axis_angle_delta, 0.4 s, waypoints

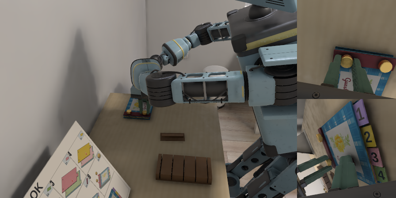R 521 -164 828, 12 82 -57, -7 -56 -82, 0. L 501 -52 838, 1 1 -100, 100 -2 1, 21. Base. Camera 270 978 1537, 17 -84 -52, -98 -19 -2

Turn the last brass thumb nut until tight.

right position: -0.1 0.0 -0.4; rotation: -0.89 0.45 0.08 0.5
left position: 0.1 -0.1 0.0; rotation: 0.01 0.01 -1.00 44.6; gripper: 0.0
base: 0.0 0.0 0.0
